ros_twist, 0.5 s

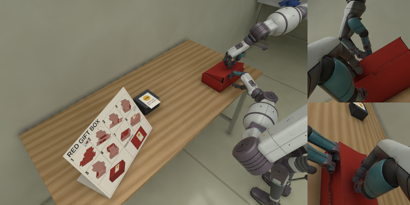R 644 -2 913, 12 -7 -99, 52 85 1, 0, tips 20 52 152, 31 66 155, 6 64 154. L 568 52 860, 80 -13 -58, -58 9 -81, 34, tips 21 -31 153, 30 -85 155, 6 -85 155. Base. Camera 144 1055 1697, 54 -43 -72, -65 -76 -4

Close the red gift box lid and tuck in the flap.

right_twist: {linear: {x: -0.014, y: 0.000, z: -0.037}, angular: {x: 0.00, y: 0.00, z: 0.00}}
right_gripper: {position: 0.000}
right_thumb: {thumb_x: 0.000, thumb_y: 0.000, thumb_z: 0.000}
right_index: {index_x: 0.000, index_y: 0.000, index_z: 0.000}
right_middle: {middle_x: 0.000, middle_y: 0.000, middle_z: 0.000}
left_twist: {linear: {x: -0.069, y: 0.003, z: 0.024}, angular: {x: 0.00, y: 0.00, z: 0.00}}
left_gripper: {position: 0.036}
left_thumb: {thumb_x: 0.000, thumb_y: 0.000, thumb_z: 0.000}
left_index: {index_x: 0.000, index_y: 0.000, index_z: 0.000}
left_middle: {middle_x: 0.001, middle_y: 0.011, middle_z: -0.004}
cmd_vel: {linear: {x: 0.001, y: 0.000}, angular: {z: 0.000}}
